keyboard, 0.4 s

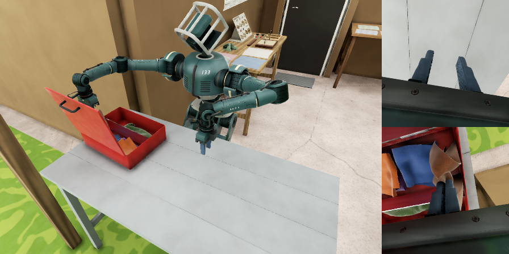R -546 668 1003, 0 100 0, -83 0 56, 3. L 54 715 771, 0 100 1, 54 0 84, 40. Base. Camera 833, -1 60 80, 100 2 0

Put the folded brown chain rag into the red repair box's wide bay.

R> a7 f34 w4 x3
